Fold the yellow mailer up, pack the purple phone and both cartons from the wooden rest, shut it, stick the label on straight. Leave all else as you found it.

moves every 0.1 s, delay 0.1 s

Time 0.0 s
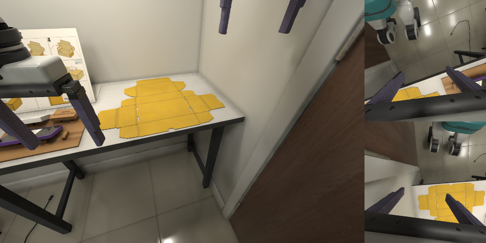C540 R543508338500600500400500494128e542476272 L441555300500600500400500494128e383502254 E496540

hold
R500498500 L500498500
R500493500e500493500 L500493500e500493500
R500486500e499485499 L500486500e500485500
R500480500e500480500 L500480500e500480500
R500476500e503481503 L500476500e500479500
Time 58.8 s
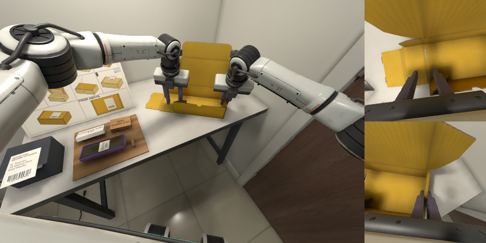C548 R552602370508592540598500481009e593548284 L494605375503599515598500481046e442524312 E509549

L492457501505500499500
L495457501507500499500
L495466506511500499500
L494477513516500498500e478480491
L493484518520500496500
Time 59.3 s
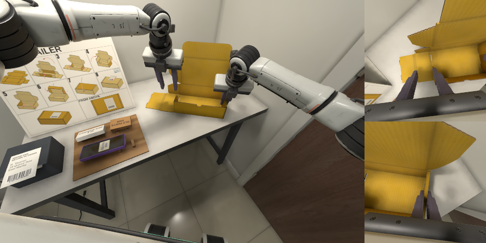C548 R552602371508591540598500481009e592548285 L490585378505595530598501481046e432513309 E509549

L493484522523500495500
L492484524525500495500
L493486525525500495500
L497493530521500496500
L500501537516500497500
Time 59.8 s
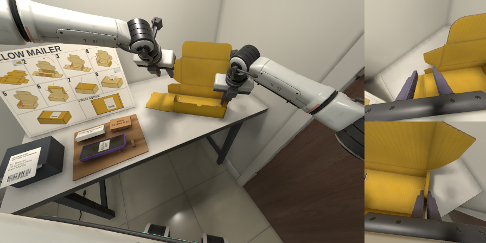C548 R552602371508591540598500481009e593548285 L486577391513572568598500481046e418507304 E509549

L502511539509500499500
L502517537e521517511
L495525527e514517508
L486533517500500500500e504519505
L487537513
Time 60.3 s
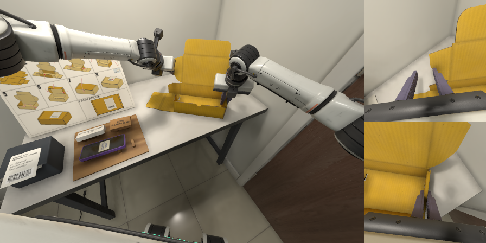C548 R552602371508592539598500480009e592548285 L486586408515564575598500480046e424516309 E509549

L496534511
L500527505
L497522498
L494513486
L493505475499500500500
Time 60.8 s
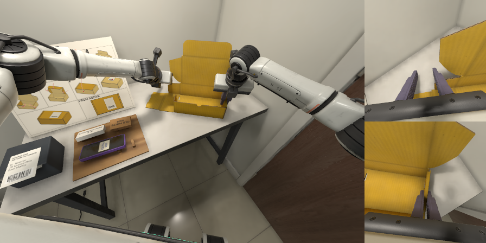C548 R552602371508592540598500481009e592548285 L483601411515564575598500481046e427526310 E509549

L494504469497500501500e481492494
L499504468496500501500e487489495
L507503469495500502500
L513503472493500502500
L521502477492500501500
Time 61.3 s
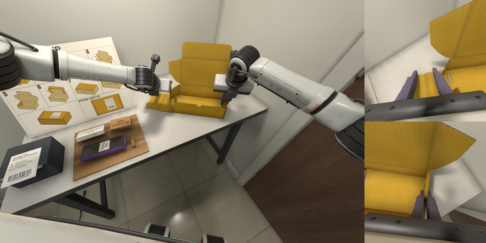C548 R552603371508592540598500481009e593548285 L484602393514570570598500481046e419522308 E509549

L526501483493500501500
L530500490492500502500
L530500497492500502500
L530500506
L526500512e529503504
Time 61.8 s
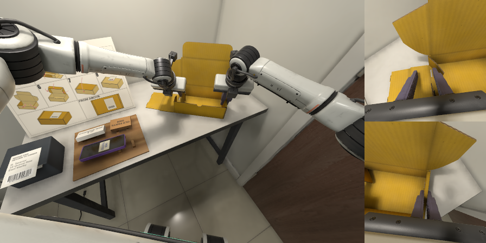C548 R552603371508591540598499481009e592548285 L498603389511579561598500481046e429521310 E509549

L515499510e520502503
L505499504500500500500
hold
hold
hold
hold
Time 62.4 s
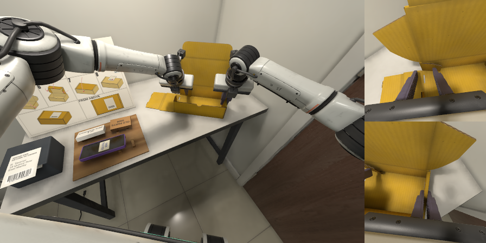C548 R552602371508591540598500480009e592548285 L503602392511579560598500481046e438522311 E509549

hold
L499500501
hold
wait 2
L497485488500500500460
L495469476500500500460
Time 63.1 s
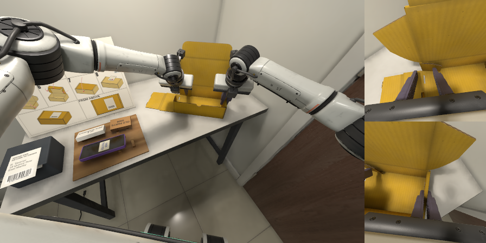C548 R552602371508591540598500481009e592548285 L503602391511579560598500481046e438522311 E509549

L495463470502498500460
R501500501500499500500 L495469467503496501460
R505501502500496502500 L494476464505492503500
R509500504500494504500 L493482462508488504500e508478494
R512500504500493505500 L494487461510487505500
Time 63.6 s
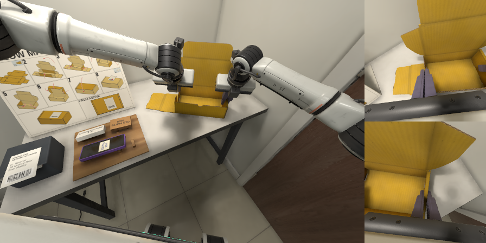C548 R554602371503592540599502486009e595548283 L499585372502573568600504492000e431506307 E509549

R512500505500493506500 L494491461511488506500
R511501504500493505500 L495500459512491506500
R511501504501493505500 L497509457513494507500e538502503
R511501505500493505500 L498519458514497508500e546511504
R512500505500493505500 L498526463513500508500e546521504
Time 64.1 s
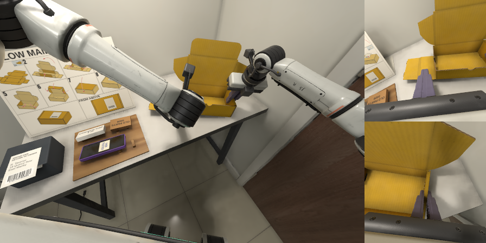C548 R560603374490591540599511499009e600550280 L497585351486557581599514508000e443504307 E509549

R511500505500493505500 L496535478508501505500e533529505
R510500504500494505500 L494538495504501503500e519530505
R506500503500496503500 L493529512e504520504
L494516524e493509503
L495510529e491503502
